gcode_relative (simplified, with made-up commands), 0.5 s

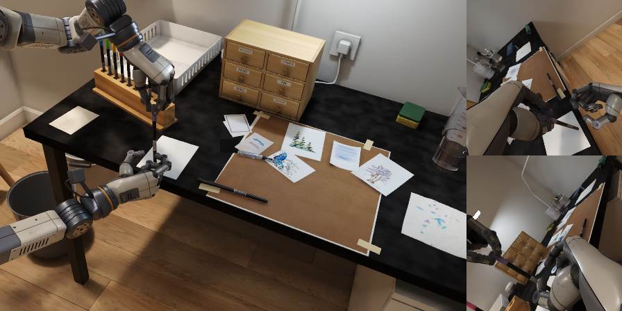R 372 280 84, -24 97 8, 97 24 5, 11, tips 18 28 107, 18 65 108, 7 43 74, -10 40 65, -22 40 58. L 358 317 181, 1 0 -100, -100 -7 -1, 1, tips 15 -37 125, 24 -54 125, 6 -53 125, -10 -43 56, -22 -42 51. Camera 757 -354 712, -22 73 -64, 92 37 11

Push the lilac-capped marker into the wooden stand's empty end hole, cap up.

T1 G91 G1 X11.1 Y-18.7 Z8.2 A-8.3 B15.2 C1.2 S10.9
T1 M100 (little) 0.7 -0.9 1.6
T2 G91 G1 X-12.5 Y18.2 Z70.6 A0.3 B0.4 C12.6 S0.5
T2 M100 (thumb) -1.2 -0.4 -0.5
